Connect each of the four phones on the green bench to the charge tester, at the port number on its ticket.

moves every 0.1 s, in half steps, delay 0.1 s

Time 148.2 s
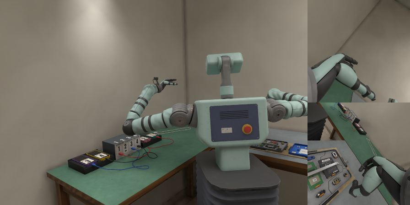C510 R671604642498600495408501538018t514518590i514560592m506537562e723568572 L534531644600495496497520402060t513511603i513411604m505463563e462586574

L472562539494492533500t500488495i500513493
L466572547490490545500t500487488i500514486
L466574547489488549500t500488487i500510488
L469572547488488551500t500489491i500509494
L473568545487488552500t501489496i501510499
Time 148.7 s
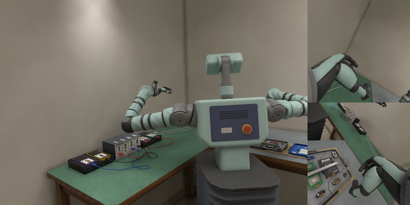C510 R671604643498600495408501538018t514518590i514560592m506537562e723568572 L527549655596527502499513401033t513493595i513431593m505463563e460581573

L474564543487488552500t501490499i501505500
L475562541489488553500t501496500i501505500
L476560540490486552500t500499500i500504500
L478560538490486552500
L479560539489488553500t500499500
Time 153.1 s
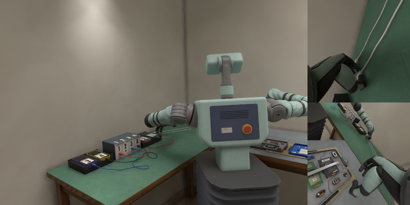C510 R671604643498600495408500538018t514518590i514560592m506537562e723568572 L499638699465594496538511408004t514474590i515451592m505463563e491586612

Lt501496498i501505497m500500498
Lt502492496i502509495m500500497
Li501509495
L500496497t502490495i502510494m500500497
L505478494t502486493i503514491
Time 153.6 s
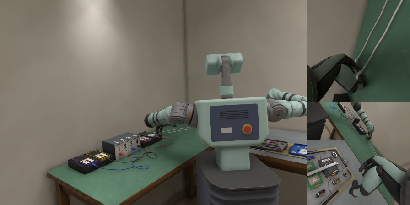C510 R671604643498600495408500538018t514518590i514560592m506537562e723568572 L499638699465593496538511408003t514473590i515452591m505463560e491586612

L514458483500504500500t502487493i502512492m500500497
L539448464499512502500t501490496i499510495
L560446444497522500500t501491497i501509496m500500497
L575452431497530500500t501489495i502510495e470482481
L579462424496536499500t501488494i502512493m500500498e473482483
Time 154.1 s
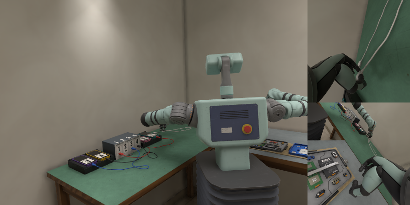C510 R671604643498600495408500538018t514518590i514560592m506537562e723568572 L510626690464593500526510404003t515473591i515452592m505463556e486583609

L567468428493540500500t502486493i503513492m500500498
L538472441493542500500t502485491i502514490m500499498
L472480475493544500500t502483491i502516489
L414492497493544500500
L403496470496544499500
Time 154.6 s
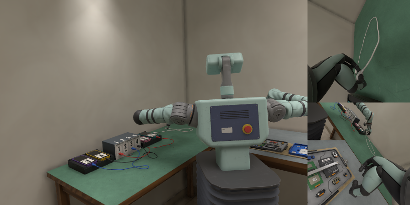C510 R671604643498600495408500538018t514518590i514560592m506537562e723568572 L515620677465593510487505401003t514473591i516452592m505462553e475578600

R498496496 L422496427496544499500
L454496396496544499500
L483496379496542499500
L498498376494538501500
L502502381494532501500
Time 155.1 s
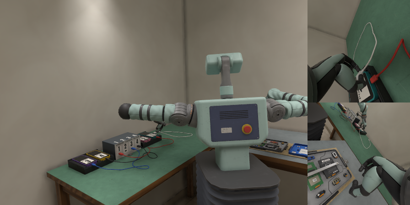C510 R671604642498600495408500538018t514518590i514560592m506537562e723568572 L501620654470593520448502414003t514473591i515452592m505462553e458561572

L499508396496524499500
L493512414496516499500
L483518446
L475520477
L478514496498500499500t502484491i503514490
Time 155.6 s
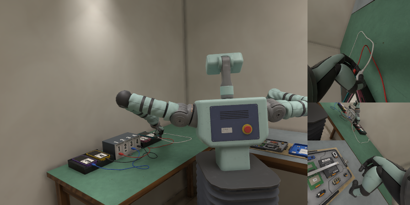C510 R671604642498600495408501538018t514518590i514560592m506537562e723568572 L499623633473594522435500424003t514473591i515452592m505462553e459542556

L486508502t502489494i502510493m500500499
L494502501t501492496i501508496
L498498499
hold
L500498497
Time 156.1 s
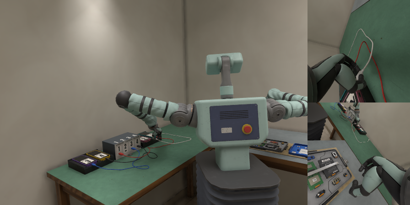C510 R671604642498600495408501538018t514518590i514560592m506537562e723568572 L496625633474594522435499424003t515473591i515452592m505462552e459542556

hold
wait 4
L486504495494500491500
L472510495488500482500
L467510498488500482500
L467510501491500486500
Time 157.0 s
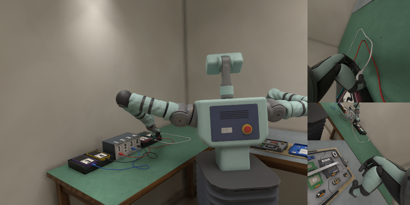C510 R671604642498600495408501538018t514518590i514560592m506537562e723568572 L493627633480596517435500424003t515473591i515452593m505462552e459541555

L476506502
L485500504500502497500
L492498501
hold
hold
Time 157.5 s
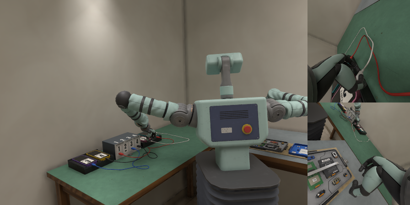C510 R671604642498600495408501538018t514518590i514560592m506537562e723568572 L488629634487598513435502424003t515473591i515452593m505462552e459542555

L501496498
hold
hold
L498496499498498499500
L497496500498498496500
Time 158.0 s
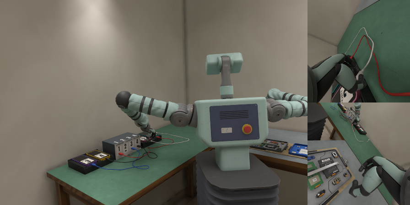C510 R671604642498600495408501538018t514518590i514560592m506537562e723568572 L488628634487598513434501424003t515473590i515452593m505462552e459542555

L496496502
L493498503
L494498501
L497496500
hold
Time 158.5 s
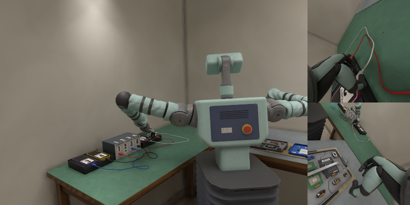C510 R671604642498600495408501538018t514518590i514560592m506537562e723568572 L487628635488599512435502424003t515473590i515452593m505462552e458543556

L498498499t500491496i502509495m500500501
Lt500492496i502508495
hold
hold
hold
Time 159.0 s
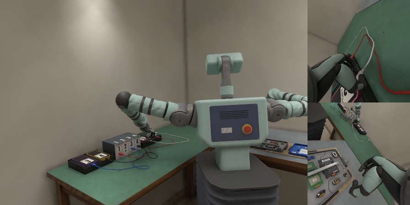C510 R671604642498600495408501538018t514518590i514560592m506537562e723568572 L487628635488599512435502424003t515473590i516452592m505462553e458543556

hold
hold
hold
L498496499499502502500t501490496i501509495
L497498500499504502500t501487493i502512492
L496498502500506503500t501485492i502514491
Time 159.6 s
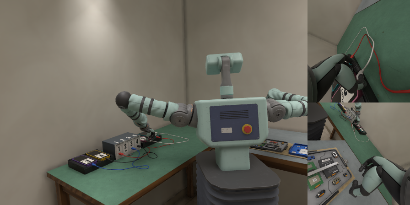C510 R671604642498600495408501538018t514518590i514560592m506537562e723568572 L487628635488599512434501424003t515473590i516452592m505462553e458543556

L495500504503506507500t502482490i503516488
L495500504503506510500t502479487i505519486
L492500504501508508500t502477485i505520484
L492500504501508508500t502475482i506522481
L492500504501506506500t502473480i506524479
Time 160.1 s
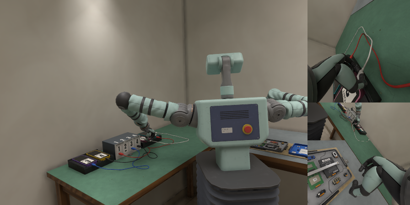C510 R671604642498600495408500538018t514518590i514560592m506537562e723568572 L486628636482597514430498429003t517473591i515453592m505462553e458544556

L495500504500504503500
L495500504
Li506524478
hold
hold
L497504500t499485491i503514491
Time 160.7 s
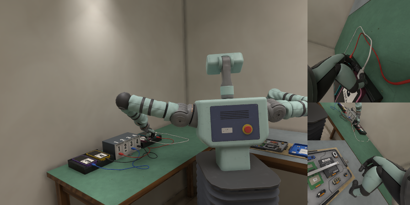C510 R671604642498600495408500538018t514518590i514560592m506537562e723568572 L485629636481597515428496430003t518473591i515452592m505462553e458545557

L497506500t499500500i500501500
L497508500t500501500i500499500
L498506499t500502500i500498500
L500504497t500502500i500497500
L500502497t500503500i500497500
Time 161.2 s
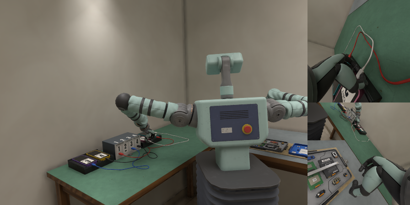C510 R671604643498600495408501538018t514518590i514560592m506537562e723568572 L485630636481597515428496430005t518475591i515451592m505462553e458545557

Lt498505500i499494500m500501503
Lt497502500m500501506
Lt497499500m500501506
Lm500500505
L502496497498500499500i500500499m500500504
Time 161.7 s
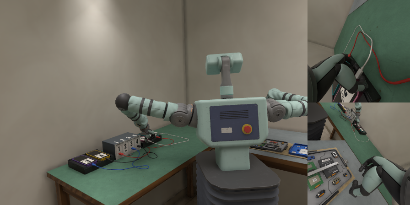C510 R671604642498600495408501538018t514518590i514560592m506537562e723568572 L485631636481597515428496431010t515477591i514445592m505464559e458546557

L514494488494492491500
L523492482490484483500t500497500i501504500m500500502
L515494486488482479500t500495500i501505500
L504496495490484480500
L497498500494490488500i500505500
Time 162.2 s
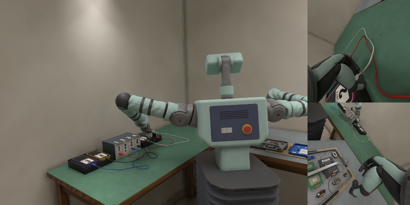C510 R671604642498600495408501538018t514518590i514560592m506537562e723568572 L489630633492600506436499423005t515474591i515448592m505464562e458545557

Li500505500
Lt500499500i501505500
Lt500498500i501505500
Lt500496500i501505500
Lt500496499
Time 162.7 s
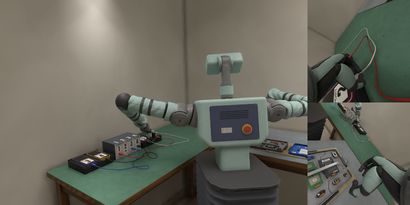C510 R671604642498600495408501538018t514518590i514560592m506537562e723568572 L488630634495600504438500421000t515471591i516455592m505464562e458545557

L498498499t500499499i500501499
L498498499498500499500t500496497i500504497m500500499
L496496499495502496500t500494497i501506496m500500497
L496492499493504493500t500493497i501507496
L494490501491504489500t500494497i501506497m500500497
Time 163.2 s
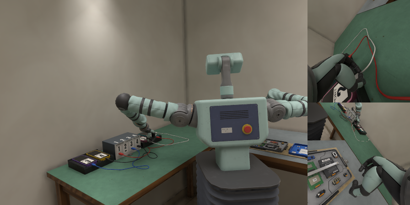C510 R671604642498600495408501538018t514518590i514560592m506537562e723568572 L488630633497600501437499422000t516470590i516456592m505464560e458546557

L494490501492506487500m500500497
L496492502496504492500t500494497i502507496
hold
Lt499493497m500500497
hold
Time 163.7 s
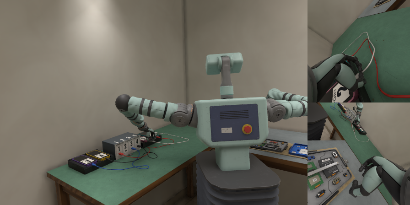C510 R671604642498600495408501538018t514518590i514560592m506537562e723568572 L488629634504600496435500424000t517470591i521458592m505464557e458547558

hold
L497498500t499491496i497506496m500499498
L494498501t499489494i497508494m500499499
L493498503t499488494m500499500
L492498504t499488493i498510493m500500501
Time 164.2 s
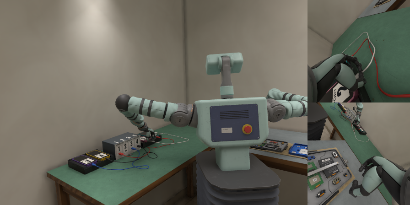C510 R671604642498600495408500538018t514518590i514560592m506537562e723568572 L488629634504600496435500424000t517469591i518457592m505463554e458547558

L488498506t499487493i501512492
L487498508t500487492i502513491
L485498507
L484498508t500486492i503514490
L484498508
